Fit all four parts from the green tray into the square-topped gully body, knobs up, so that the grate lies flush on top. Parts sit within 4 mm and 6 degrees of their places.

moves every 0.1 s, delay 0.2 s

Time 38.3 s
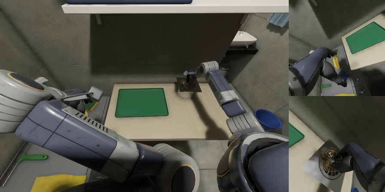C549 R578634401510599504489497599002t516535624i516560625m507545562r490543556l478542551e594598298 L450583302500600500523500403096t515512623i521394624m504394625r487393622l472396602e513572259

R499498498t500499500i500501500
R499496498t500497500i500502500
R500485498t500496500i500503500
R502472497t500491500i500508500m500500502r500499502l500499501e507487503
R510461492t500487500i500511500m500497504r500500504l501497503e512483500
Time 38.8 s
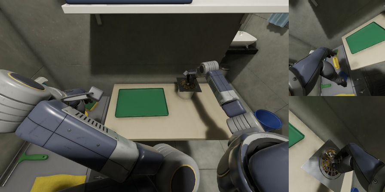C549 R578633400510599504489497599006t515532625i516563626m507545562r490543556l478542551e594597298 L450583302500600500523500403096t515512623i521394624m504394625r487393622l472396602e513572259

R520457485t500490500m500498508r500499504l500498504e516484495
R532463478i499505500m500498508r500497504l501499506
R540472474m500500506r500498504l501499505
R543481472m500501504r500498504
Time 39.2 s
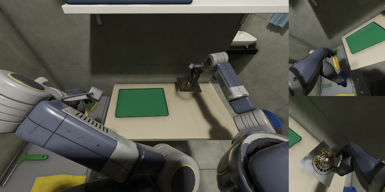C549 R585616396510599505489496599022t515520625i516574626m507543569r490542560l478540554e601591295 L450583302500600500523500403096t515512623i521394624m504394625r487393622l472396602e514572259

R542487472r500500502l500500502
R534493476r500500502
R524496482l500500501
R512498490r500500502
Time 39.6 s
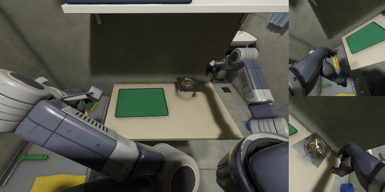C549 R603609385510599505489496599024t515519625i515574626m507543574r490540564l478539559e607591286 L450582302500600500523500403096t515512623i521394624m504394625r487393622l472396602e513572259

hold
R499499499
hold
hold
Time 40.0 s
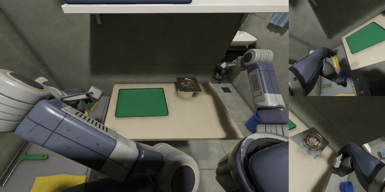C549 R608609382510599505488497599024t515519625i515574626m507543574r490540566l478539559e608592284 L450582302500600500523500403096t515512623i521394624m504394625r487393622l472396602e513572259

hold
hold
hold
hold
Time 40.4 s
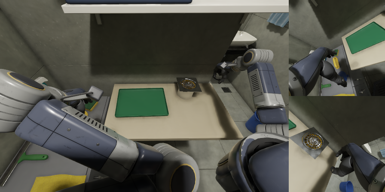C549 R608609382510599504489497599024t515519625i515574626m507543574r490540566l478539559e608591284 L450582302500600500523500403096t515512623i521394624m504394625r487393622l472396602e513572259

hold
hold
hold
hold
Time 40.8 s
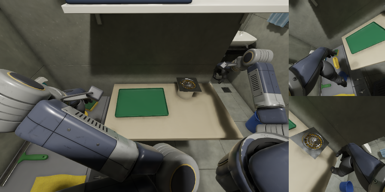C549 R608609382510599504489497599024t515519625i515574626m507543574r490540566l478539559e608591284 L450582302500600500523500403096t515512623i521394624m504394625r487393622l472396602e513572259

done
